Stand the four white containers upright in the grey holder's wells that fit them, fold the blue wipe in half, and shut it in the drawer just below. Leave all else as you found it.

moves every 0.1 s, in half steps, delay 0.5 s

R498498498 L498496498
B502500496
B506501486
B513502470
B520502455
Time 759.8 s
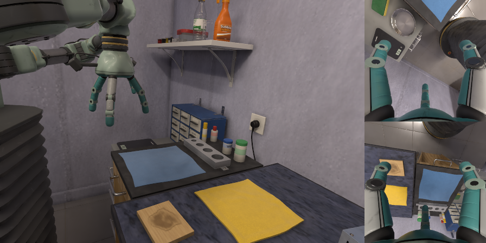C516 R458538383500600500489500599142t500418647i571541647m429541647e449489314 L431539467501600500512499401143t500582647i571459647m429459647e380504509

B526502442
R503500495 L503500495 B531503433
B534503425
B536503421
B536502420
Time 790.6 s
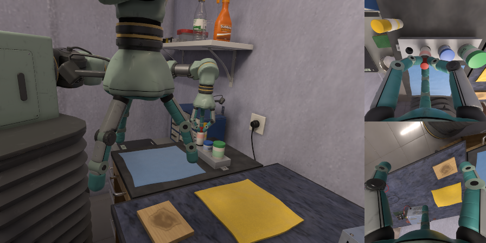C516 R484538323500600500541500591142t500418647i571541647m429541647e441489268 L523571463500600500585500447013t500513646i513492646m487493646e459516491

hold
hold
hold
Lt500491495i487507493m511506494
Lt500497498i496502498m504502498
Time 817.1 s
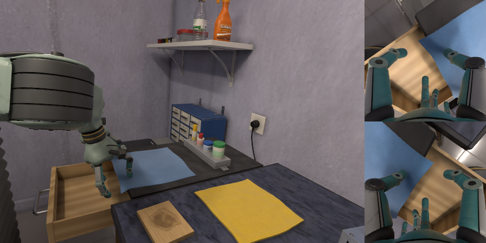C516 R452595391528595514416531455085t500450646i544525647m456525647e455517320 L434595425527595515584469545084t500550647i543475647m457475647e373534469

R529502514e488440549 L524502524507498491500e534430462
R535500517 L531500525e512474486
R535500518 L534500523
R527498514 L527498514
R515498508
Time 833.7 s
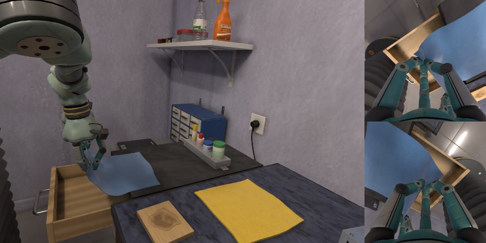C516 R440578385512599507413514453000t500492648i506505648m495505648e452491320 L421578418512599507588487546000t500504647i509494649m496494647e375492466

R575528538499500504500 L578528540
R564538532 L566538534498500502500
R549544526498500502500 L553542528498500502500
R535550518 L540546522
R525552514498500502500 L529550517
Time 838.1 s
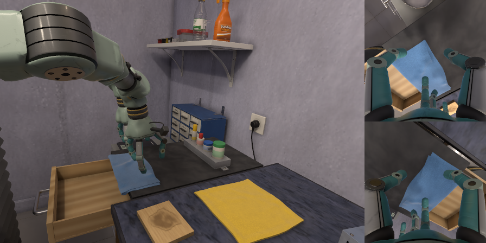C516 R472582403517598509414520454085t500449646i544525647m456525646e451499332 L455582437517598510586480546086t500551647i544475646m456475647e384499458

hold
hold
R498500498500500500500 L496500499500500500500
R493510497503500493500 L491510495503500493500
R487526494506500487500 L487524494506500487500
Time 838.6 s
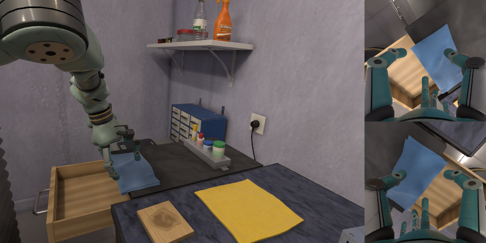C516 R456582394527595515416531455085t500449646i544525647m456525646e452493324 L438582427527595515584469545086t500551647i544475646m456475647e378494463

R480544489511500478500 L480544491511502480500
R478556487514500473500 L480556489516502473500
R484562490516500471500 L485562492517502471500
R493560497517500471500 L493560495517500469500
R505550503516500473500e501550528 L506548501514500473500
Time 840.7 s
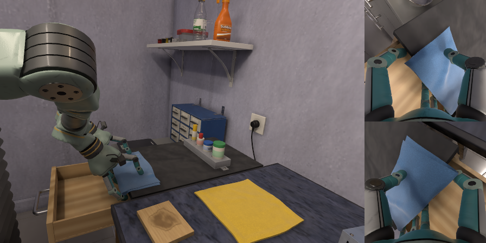C516 R460599396552581528429559462084t500450646i543525647m457525646e453507330 L442599430551581528572442538085t500550647i544475646m457475647e383507461

R495492497t500505500i495497500m504498500 L496492499t500495500i496503500m504502500
R495492497t500505500i495497500m504497500 L496490499t500495500i496503500m505502500
R494492499t500505500i495497500m504497500 L495492497t500495500i496503500m505503500
R494492499t500505500i495497500m504497500 L495490497t500495500i496503500
R496492499t500505500i495497500m504498500 Lt500495500i496503500m505504500
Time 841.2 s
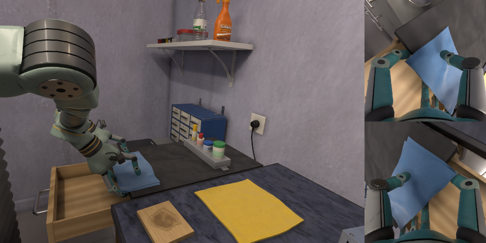C516 R460597396552581528429559462069t500458646i537521647m463522647e453506329 L442597429552581528572442538070t500542647i538478647m463479647e383506461

R495494497t500505500i495497500m504498500 L496494499t500495500i495503500m505504500
Rt500505500i495497500m504498500 L496496499t500495500i495503500m505504500
R495496497t500505500i495497500m504498500 L496496499t500495500i495503500m505504500
R496498499t500505500i495497500m504498500 L496498499t500495500i495504500m506504499
R496498499t500505500i495497500m504498500 L495498497t500495500i495504500m506504499
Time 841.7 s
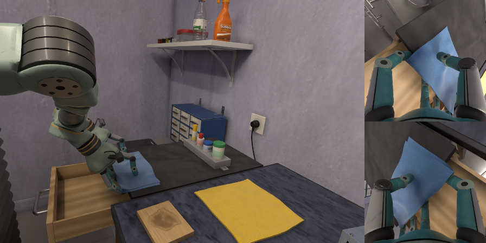C516 R459596396552581528429559462054t500466646i530517647m468518647e453505329 L441596429552581528572441538058t500534647i533480647m468480647e383505461

R496498499t500505500i495497500m504498500 Lt500495500i495504499m506504499
R495498497t500505500i495497499m504498500 L495498497t500495500i494504499m505504499
R495498497t500505500i495496499m504498500 Lt500495500i494504500m505504500
R495498497t500505500i495497499m504497500 L496498499t500495500i495503500
R495496497t500505500i496497500m504497500 L496496499t500495500i495503500m504503500
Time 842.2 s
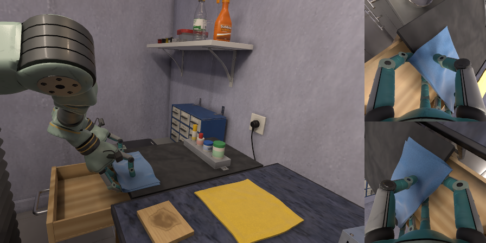C516 R459595395552581528429559462039t500474646i523513647m474515647e453505329 L441595429551581528572442538045t500526647i527483647m473483647e383505461

R495494497t500505500i496497500m504497500 L496494499t500495500i494504499m505504499
R496492499t500505500i496498500m504498500 Lt500495500i494504499m506504499
R496492499t500505500i495497500m505498500 L495492497t500495500i494504499
R496492499t500505500m505498500 Lt500495500i495504500m505504500
R495492497t500505500i495497500m505497500e499492504 L495492497t500495500i495504500m505504500
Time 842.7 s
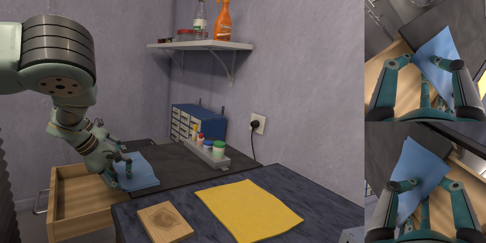C516 R458596395552581528429559462025t500482646i517510647m480512647e453505329 L440596428551581528572442538030t500519647i521487647m479487647e383505461

R495492497t500505500i495497500m505497500 L496492499t500495500i495504500m505503500
R495492497t500505500i495497500m505497500 L496492499t500495500i494505499m506504499
Rt500506500i494496499m505497500 L496494499t500494500i494505499m506504499
R496496499t500507499i493495498m506496499 Lt500494499i493506498m506505499
Rt500503498i496497497m507496498 L498496498t500498499i492506498m507505499
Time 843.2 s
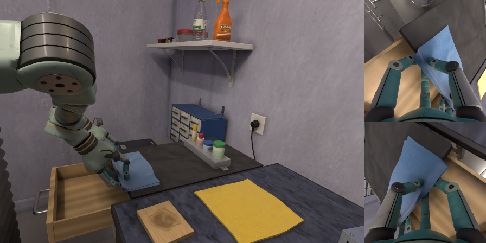C516 R457595395552581528429559462011t500489647i511507647m486508647e453504329 L439595428551581528572442538015t500511647i515490647m485490647e383504461

Rt500506497i494495496m505497497 Lt500498498i491507498m504503498
Rt500517491i481488488m518489489 Lt500490495i489508493m511507493
Rt500527484i469481476m529483477 Lt500478488i476515482m524515483
Rt500533476i462477464m536478466 Lt500469480i466521468m533521471
Rt500532477m535479467 Lt500468477i464524464m535523467
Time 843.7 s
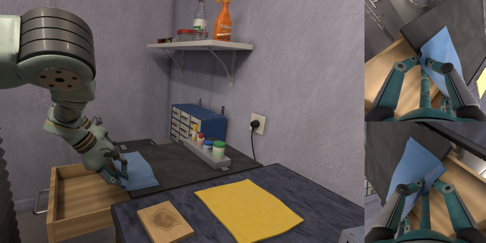C516 R457594394552581528429559462005t500492649i509506649m489507649e452503329 L439594428552581528572441538007t500507649i511492649m488492649e383503461

hold
Ri463476465m534479468
L496500501500500500500t500470478i466525465m531524470
Li466525466
hold
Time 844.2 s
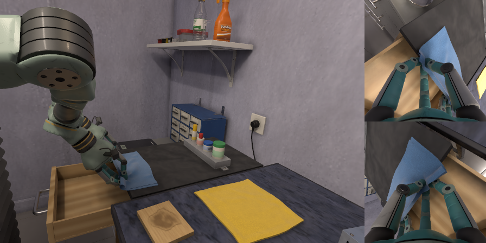C516 R457594395552581528429559462002t500493648i507507648m492506647e452502330 L439594428552581528572441538004t500505648i508492649m492491648e383503461

hold
R497498494 L494500499
R482500487497500507500 L477502494497500507500
R462500480492500513500 L457502487492498513500
R443500473489500520500 L436504480489498522500
R430500469485502523500 L425504476488498524500e486490514
R424502468486502525500 L420504473486500527500e487490510
R424506468484502527500 L420508473486500527500
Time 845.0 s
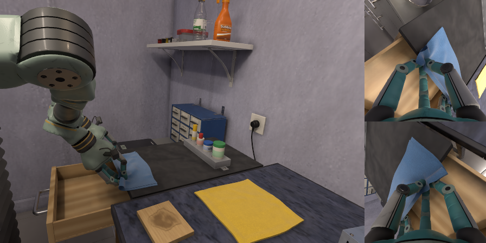C516 R456594395552581528429559462001t500494648i507507648m492506647e452502330 L439593428552581528571441538002t500505647i505490648m495491646e383503461

R430514469486500527500e502510498 L425516474486498529500
R436524470486500527500e504516497 L431526475486498527500
R446538470488500524500e502530502 L442538477488498524500
R453546473487502522500 L448548480487500522500
R457554475487502520500 L454554481489500522500
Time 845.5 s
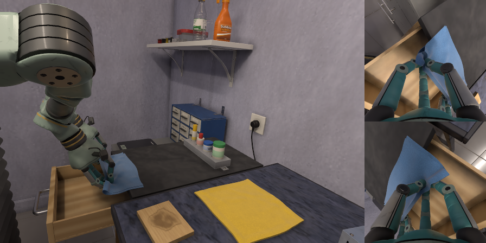C516 R445594390541588522422547458001t500493648i507507648m492506647e452501329 L428594423542588522578453541002t500504647i505490648m495491646e381501463

R462556476489502520500 L457556483489500522500
R466552479491500518500 L461552484491500520500
R473544482492500515500 L467544487493500517500
R482528487494500511500 L476528492
hold
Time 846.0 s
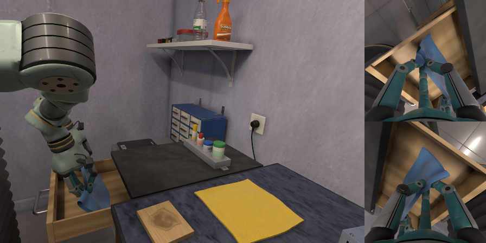C516 R432600385525596514416529455001t500493648i507507648m492505647e452505330 L415600417526596513585471545002t500504647i505490648m495491646e380505464

L492504501498498502500
hold
hold
hold
Rt500528481i467478470m530482473 Lt500474482i471522472m528520475
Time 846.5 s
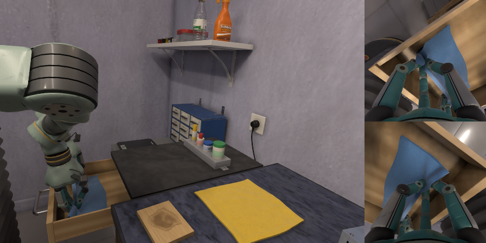C516 R425611381513599508413515453001t500494648i507507648m492505647e453514330 L408610414513599507588485546002t500505647i505490648m495491646e380513465

Rt500509491i485488486m513491487 Lt500493492i487512486m511511489
Rt500487498i508502497m492504498 Lt500515499i509499497m490498499
Rt500479499i517507499m484509500 Lt500519499i518494499m482493501
Rt500478500i520510500m482511501 Lt500523501i522492501m478491503
Rt500488501i514507502m487507502 Lt500514501i515495502m486495503
Rt500497500i505503501m495502501 Lt500505501i507499501m495499501
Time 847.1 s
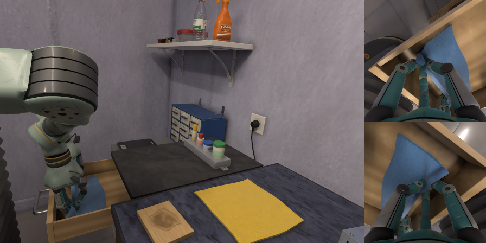C516 R425611381512599507413514453001t500493648i507507648m492505647e453515330 L407611414513599506587486547002t500505647i505490648m495491646e380514465

hold
R498496500t500501500m501500500 L496498501i505499501
Rm501500500
hold
Li505499501
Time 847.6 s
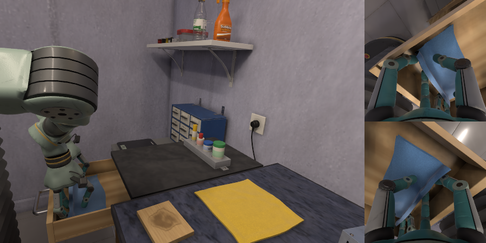C516 R425611381512599507413514453040t500471646i524514646m476514646e453515330 L407611414512599507587486547039t500529646i521486646m476486646e380514465

R498486498 L496486501
R498468498 L496464501i505499501
R498444500 L496438501e492452503
R498424498e498438490 L496414501i504500500e488432504
R498414498 L497402505i499500500
R494416499500496500500 L494396515i497501500
R486434500498488500500 L490398536i497501500
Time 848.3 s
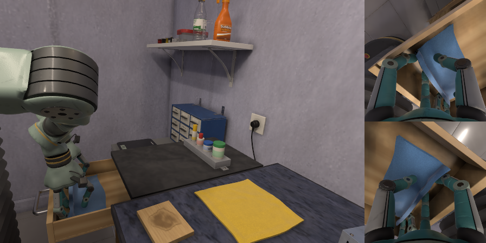C516 R425611381512599507413514453041t500472647i525514647m476514647e453514330 L407611414512599507587486547040t500528647i523486647m475486647e380514465

R474458502496474501500 L483398559
R464478504494462503500 L479398581
R456492505494454503500 L476398589
R454498505494452503500 L476400589e390432544
R454500504494452503500 L478402587
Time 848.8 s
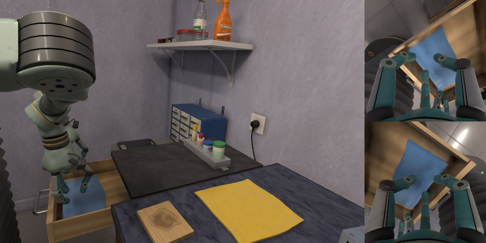C516 R425597381512599507413514453041t500472647i525514647m476514647e453503328 L407595415513599507587486547042t500528647i526486647m475486647e377501467

R454500504494452503500 L480414574
R454500504495452505500 L483434558
R454500504495452505500e484490537 L490458536500500502500
R454500504495452505500 L495478517
R456500503494452503500
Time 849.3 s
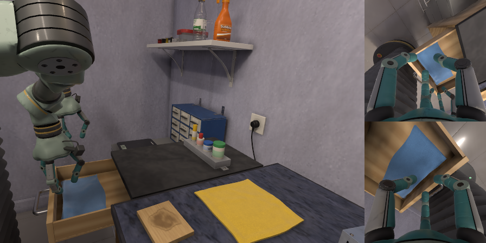C516 R418592381509599506427511433041t500472647i525514647m476514647e451497331 L403574431513599507587486546041t500528647i525486647m475486647e357486477

R454500504494452503500
R456500503494452503500
R454502504495452505500
R460508503495458505500
R468520501496466503500
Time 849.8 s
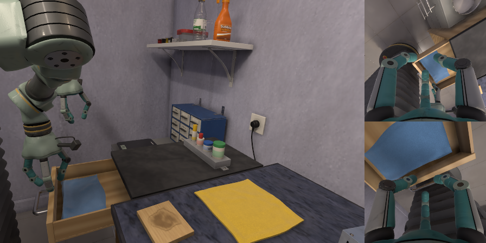C516 R409592383504600505454506411041t500472647i525514647m476514647e448495339 L400562443513599507588486546041t500528647i525486647m475486647e343479481

R480534499498478500500
R489548498
R493560497500496500500
R498568498e501558516
R498566498e500556514
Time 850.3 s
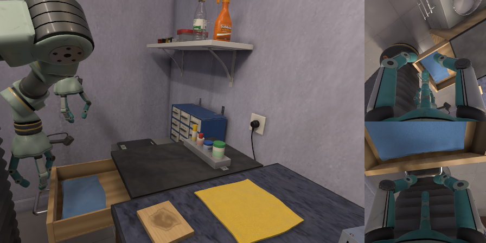C516 R399593384501600501487501401041t500472647i525514647m476514647e444494347 L400562443512599507588486546041t500528647i525486647m475486647e343479481

R500556498e500548510
R500540498e503534504
Re500522502
hold
hold
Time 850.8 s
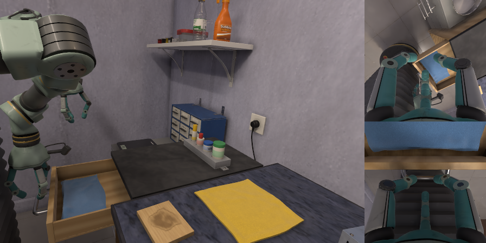C516 R397603384500600500497500400041t500472647i525514647m476514647e443503352 L400562443512599507588486546041t500528647i525486647m475486647e343479481

hold
hold
hold
hold
R499498496 L499496496
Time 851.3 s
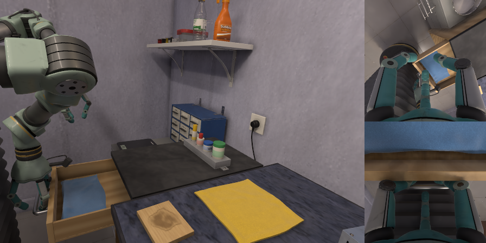C516 R397612384500600500497500400041t500472647i525514647m476514647e443510354 L400561443512599507588486546041t500528647i525486647m475486647e343478481

hold
L501496496
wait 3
R517498507501500496500
R539496518505500491500
R566496534508500485500
R586496545511500482500i500499500e501478494
R598496551513500478500
R602496552515500477500
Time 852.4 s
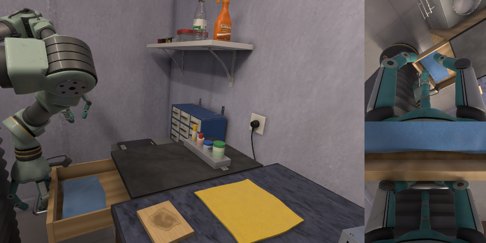C516 R397612384500600500497500400041t500472647i525514647m476514647e443510354 L401561442512599507588486546041t500528647i525486647m475486647e343478481

R602496552514500473500i502499500
R600496551516500471500
R597496549517500467500i503498500
R593496548518500465500i504498500e492500513
R588496544519500467500i505497500
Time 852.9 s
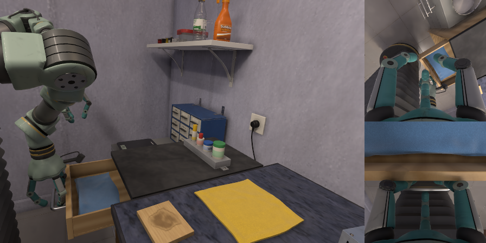C516 R409612390510599505497506400040t500472647i523515647m476514647e443507353 L401562442512599507588486546041t500528647i525486647m475486647e343479481

R578496542517500469500
R562496532512500476500i505498500
R546496523510500484500
R533496515505498491500i504499500
R528496512503498493500i503499501
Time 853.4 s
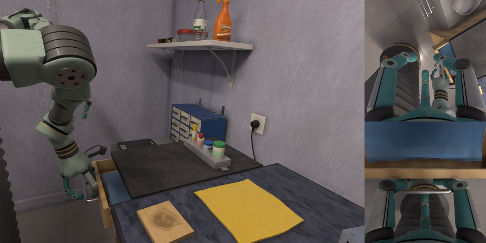C516 R430611402530594516499517401039t500472647i521515646m476514647e443506353 L401561442512599507588486546041t500528647i525486647m475486647e343479481

R524498510503500495500
R522498511503500495500i503500501
hold
hold
R508498501t500498501i504498501
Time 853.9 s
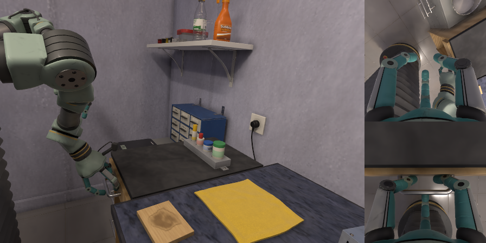C516 R443611409544586524502525403040t500473646i524513646m476514647e442507355 L401561442512599507588486546041t500528647i525486647m475486647e343479481

Ri505498501
hold
Rt500497501i505497501
R502498498
R490496491t500496501
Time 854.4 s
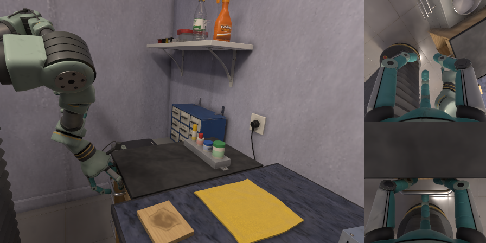C516 R447611411547585525503527404039t500473646i523515646m476514647e442508355 L400561442512599507588486546041t500528647i525486647m475486647e343479481

R477486485e496482503
R466470479i504497501
R458446477t500501500i501499500
R451424472i497501499 L495496497
R449408472t500502499i496502499
R446404470
R453414473
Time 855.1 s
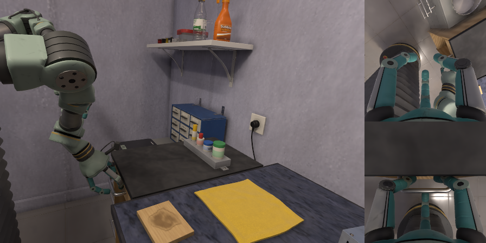C516 R445610410547585525503527404043t500470647i527512647m476514647e442508355 L401562443512599507588486546041t500528647i525486647m475486647e343479481

R464432478e485440494
R477456484
hold
hold
hold
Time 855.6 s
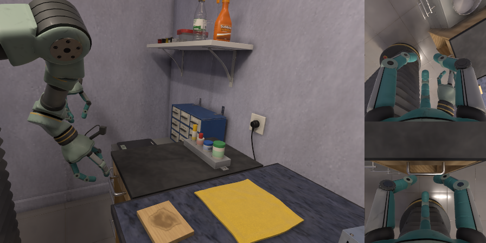C516 R435594404547585525504527404040t500472646i525514647m476514647e440494354 L400561442512599507588486546041t500528647i525486647m475486647e343479481

hold
hold
hold
hold
hold
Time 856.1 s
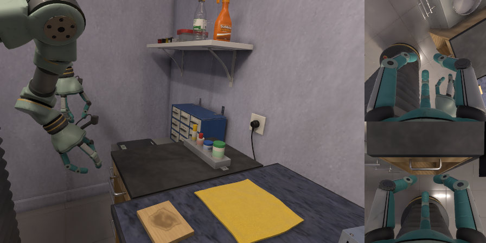C516 R431587402547585525503527404040t500472646i524514647m476514647e437486353 L400562442512599507588486546041t500528647i525486647m475486647e343478481

hold
hold
hold
hold
hold
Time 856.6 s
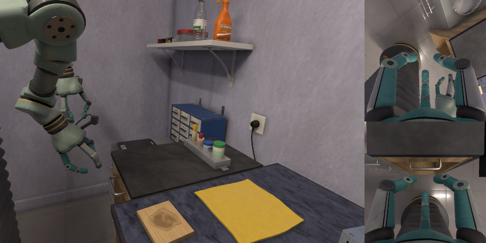C516 R431587402547585525503527404040t500472646i524514647m476514647e437486353 L400562442512599507588486546041t500528647i525486647m475486647e343478481

hold
hold
hold
hold
hold
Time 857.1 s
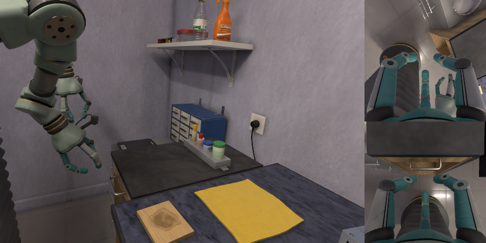C516 R431587402547585525503527404040t500472646i524514647m476514647e437486353 L400562442512599507588486546041t500528647i525486647m475486647e343478481

done
